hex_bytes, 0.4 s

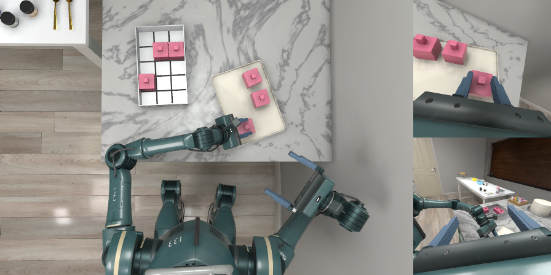R 216 754 -74, -85 14 51, 46 -30 84, 110. L 168 1021 70, 75 63 22, 29 0 -96, 40. Base. Camera 1095, 2 100 3, 100 -2 0

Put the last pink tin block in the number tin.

8008008008008008000007EE806832800800800E39800800800
